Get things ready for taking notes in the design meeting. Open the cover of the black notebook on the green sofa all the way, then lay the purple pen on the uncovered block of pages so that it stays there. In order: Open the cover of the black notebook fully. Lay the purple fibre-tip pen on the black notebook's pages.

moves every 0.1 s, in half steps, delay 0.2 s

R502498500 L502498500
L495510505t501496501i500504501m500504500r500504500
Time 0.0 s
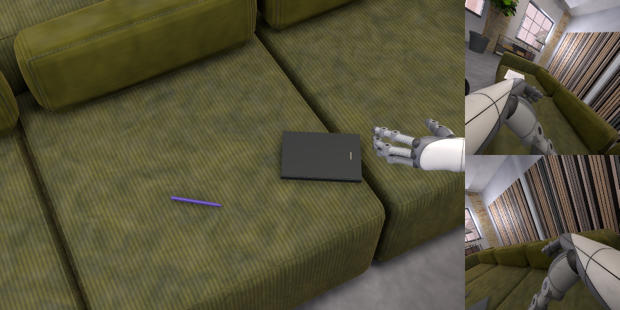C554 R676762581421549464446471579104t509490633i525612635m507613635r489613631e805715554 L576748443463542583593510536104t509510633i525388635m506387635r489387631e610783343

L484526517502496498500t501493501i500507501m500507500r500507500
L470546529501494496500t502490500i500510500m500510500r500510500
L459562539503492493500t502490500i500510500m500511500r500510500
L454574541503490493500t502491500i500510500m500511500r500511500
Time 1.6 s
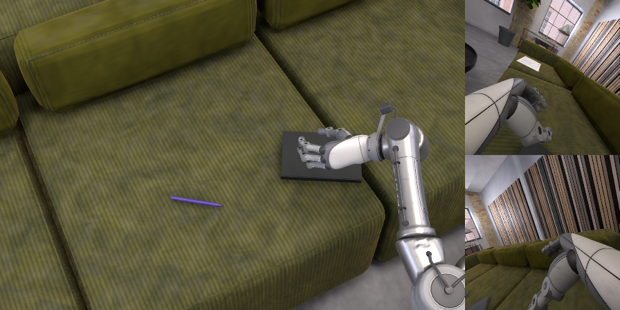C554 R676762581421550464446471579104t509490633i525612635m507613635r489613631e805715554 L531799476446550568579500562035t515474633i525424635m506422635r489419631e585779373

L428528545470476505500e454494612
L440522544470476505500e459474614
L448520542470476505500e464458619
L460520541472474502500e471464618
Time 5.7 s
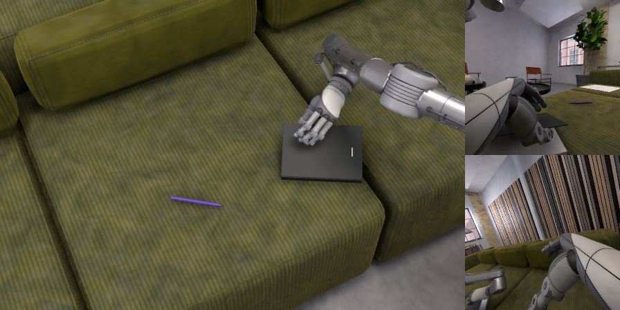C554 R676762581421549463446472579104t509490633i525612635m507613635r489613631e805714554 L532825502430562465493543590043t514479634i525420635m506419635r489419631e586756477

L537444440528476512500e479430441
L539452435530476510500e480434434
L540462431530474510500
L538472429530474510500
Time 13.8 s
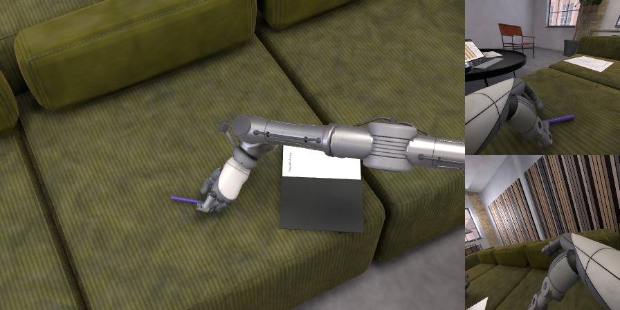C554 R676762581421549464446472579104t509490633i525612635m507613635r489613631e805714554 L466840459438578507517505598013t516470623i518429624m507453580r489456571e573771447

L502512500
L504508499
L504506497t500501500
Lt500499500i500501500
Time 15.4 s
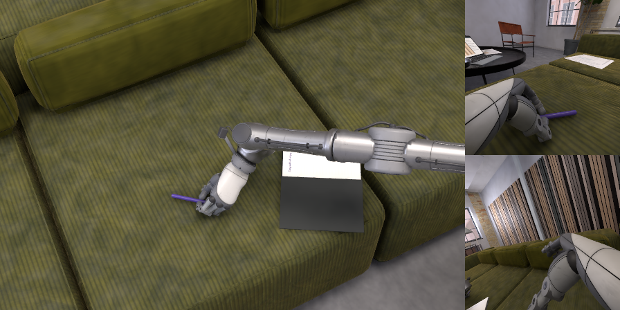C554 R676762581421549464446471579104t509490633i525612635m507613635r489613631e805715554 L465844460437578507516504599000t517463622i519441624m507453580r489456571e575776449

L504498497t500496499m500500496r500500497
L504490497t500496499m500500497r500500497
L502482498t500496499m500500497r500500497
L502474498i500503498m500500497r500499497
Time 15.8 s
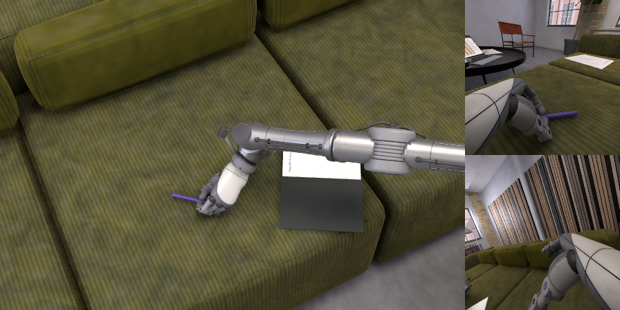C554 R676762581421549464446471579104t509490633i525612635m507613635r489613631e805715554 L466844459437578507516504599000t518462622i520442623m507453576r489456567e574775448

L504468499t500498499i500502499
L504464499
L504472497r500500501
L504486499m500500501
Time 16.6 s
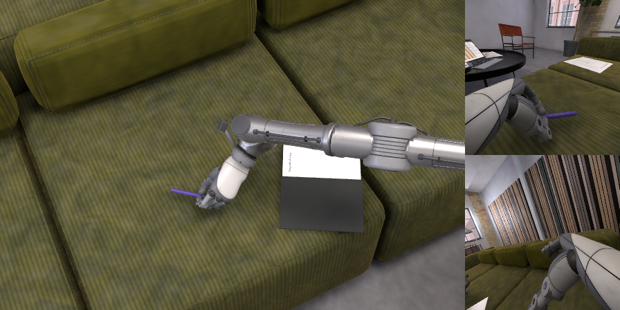C554 R676762581421549464446471579104t509490633i525612635m507613635r489613631e805714554 L466837459437578507516505599000t518463622i519441624m507453573r489455565e573768445

hold
L504494499
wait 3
L524494509500498500500
L547488517
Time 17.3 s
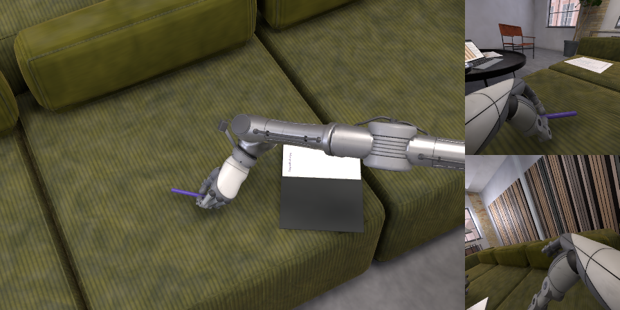C554 R676762581421549464446471579104t509490633i525612635m507613635r489613631e805714554 L466837459437578507516505599000t518463622i519441624m507453573r489455565e573767445

L569482526500498500500
L582482532e500436490
L593482538500496500500t500497500e504440501
L599482540i500503499e505450503
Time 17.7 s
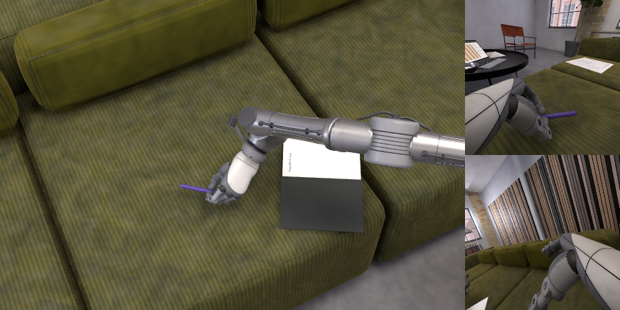C554 R676762581421549463446471579104t509490633i525612635m507613635r489613631e805714554 L476835463437577506515505599000t518463622i519441624m507453573r489455565e572754441

L599484540498496498500t501496499m500499499r500499499
L599486540498494498500t501495498i501505498m500499498r500499498
L601490539500494498500m500499498
L601492541m500500498r500500498
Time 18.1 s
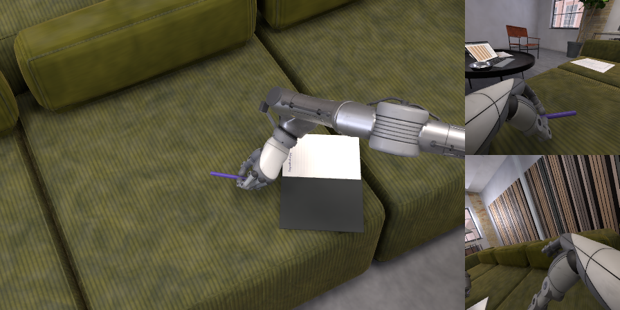C554 R676762581421549463446472579104t509490633i525612635m507613635r489613631e805714554 L496832471436577505513505599000t518462622i519441624m507453572r489455564e574744441

L599496541500496498500
L599498541500494498500
L601502539
L599506541500496498500
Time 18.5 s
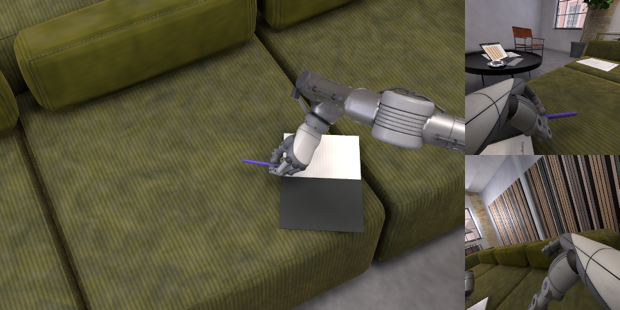C554 R676762581421549464446471579104t509490633i525612635m507613635r489613631e805714554 L517831480437577503510505599000t518462622i519442624m507452570r489455562e575741445

L593512538498496500500e514502552
L586518535
L571518528
L556520522500498498500
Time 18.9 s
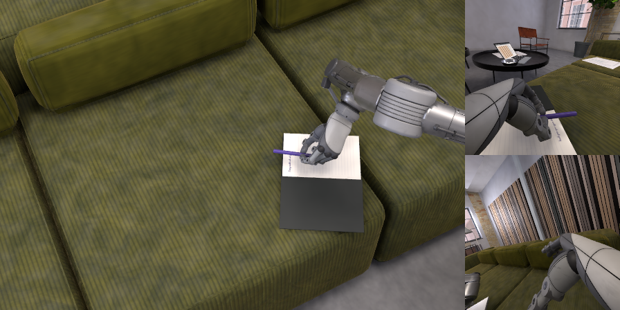C554 R676762581421549464446471579104t509490633i525612635m507613635r489613631e805714554 L537833488436577501508505600000t518462622i519442624m507452570r489455562e577741454

L539520514
L526520510t500497500i500503499
L513518504m500500502r500500502
L504514501
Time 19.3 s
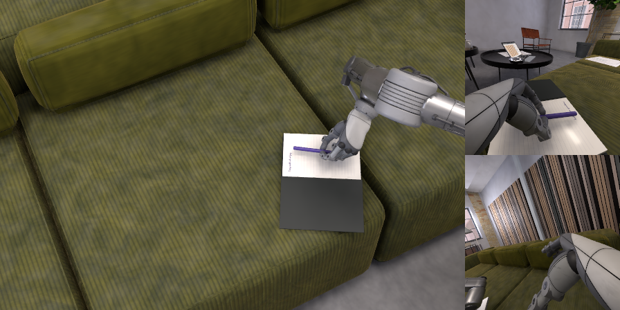C554 R676762581421549464446471579104t509490633i525612635m507613635r489613631e805714554 L547837492437577500507505600000t518462622i519442624m507452570r489455562e579744459

L500508500m500500503r500500502
hold
hold
hold
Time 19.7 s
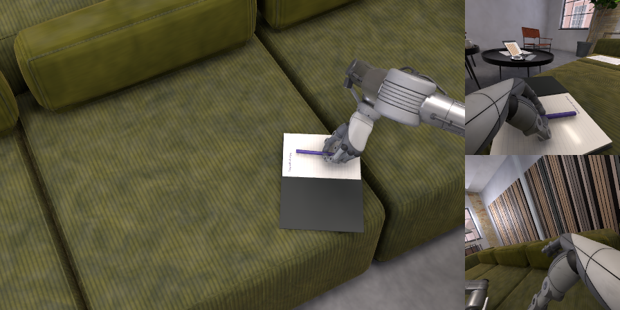C554 R676762581421549464446471579104t509490633i525612635m507613635r489613631e805714554 L548840493437578500507505600000t518462623i519441624m507453572r489455564e579746460

hold
hold
L500498498
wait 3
Lt500499499i500502499
Lt500499500i500501500
Lt500501500i500499500
hold
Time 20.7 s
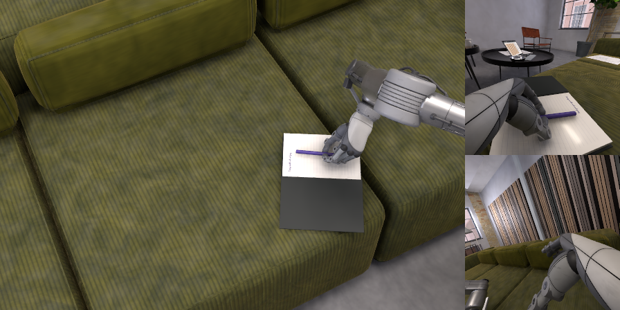C554 R676762581421549464446471579104t509490633i525612635m507613635r489613631e805714554 L548840493437578500507505600000t518462622i519441624m507453573r489455564e579745460

Lt500501500i500499500
Lt500502500i500498500
Lt499505500i499493500m500500502r500501503
Lt499507500i499491499r500501505
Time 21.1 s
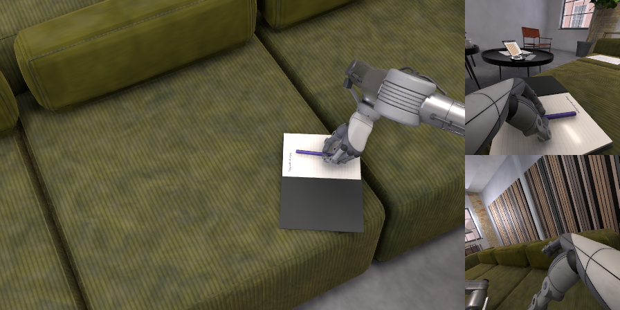C554 R676762581421549464446471579104t509490633i525612635m507613635r489613631e805714554 L548840493437578500507505600001t517463623i519440625m507452573r489455564e579745460

Lt499505500m500500502r500501505
Lt500501500m499500502r500501504
Lm499501505
hold
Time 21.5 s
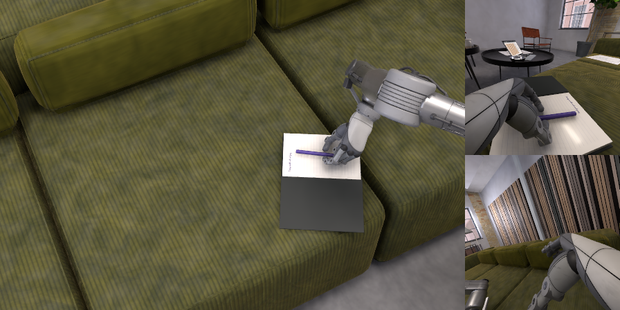C554 R676762581421549464446471579104t509490633i525612635m507613635r489613631e805714554 L548840493437578500507505600012t516470623i518431624m507452575r489456569e579745460

L500496500t500500499i500499500m500500502
L500490500t500501500m500499501
L502480498t500502500i500498500
L506468497m500500501
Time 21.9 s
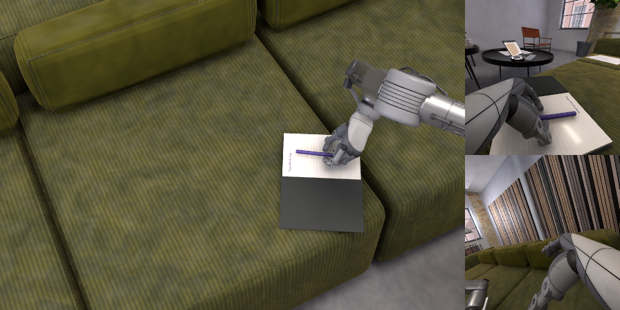C554 R676762581421549464446471579104t509490633i525612635m507613635r489613631e805714554 L548840493437578500507505600011t517469622i518430624m506453579r489457571e579745460

L507460495t499503500i499497500
L509454495t499506500i499494500
L515446490501500504500t499509500i499492500
L524434486502500510500t498511501i499490501
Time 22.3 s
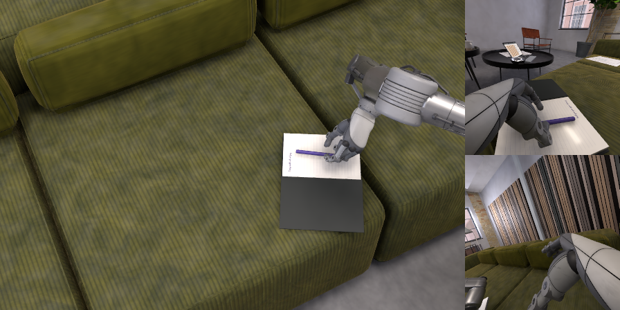C554 R676762581421549464446471579104t509490633i525612635m507613635r489613631e805714554 L549834492437578500507505600015t516471622i518427624m507453580r489457571e579740456

L533428481500500516500t498511505i499490505
L543426475499498522500t497512508i499489508
L544430473498498527500t498510509i500491509
L541438476498498527500t497512506i500490506
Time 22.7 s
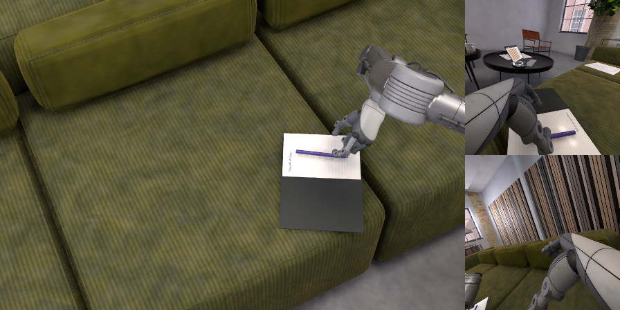C554 R676762581421549463446471579104t509490633i525612635m507613635r489613631e805714554 L554820489431572502507505600035t514484626i516414627m507453580r489457571e579732452

L533452479499498522500t498510503i500491503e512478512
L526464484500498516500t498508501i500489501
L517476489500498510500t498510500i500493501
Lt498510500i500490499
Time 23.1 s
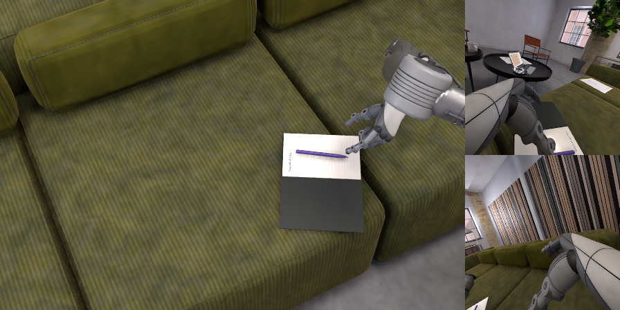C554 R676762581421549463446471579104t509490633i525612635m507613635r489613631e805714554 L562808484420560502506506600056t511498634i516400635m507453580r489457571e581727452

Lt499508499
hold
hold
hold
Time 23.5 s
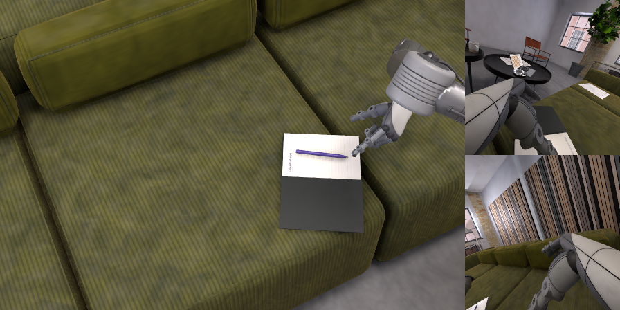C554 R676762581421549464446472579104t509490633i525612635m507613635r489613631e805714554 L563806483418557501505506600072t509509633i516389634m507453580r489457571e581726452

hold
hold
hold
hold
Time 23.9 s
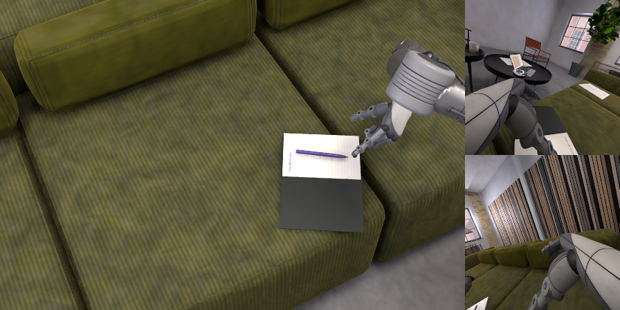C554 R676762581421549464446471579104t509490633i525612635m507613635r489613631e805714554 L563806483418557501505506600073t509510633i516388634m507453580r489457571e582726452

hold
hold
hold
hold
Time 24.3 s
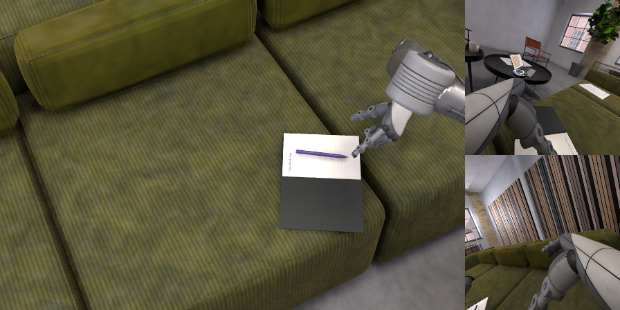C554 R676762581421549464446471579104t509490633i525612635m507613635r489613631e805714554 L563806483418557501505506600073t509510633i516388634m507453580r489457571e582726452

done
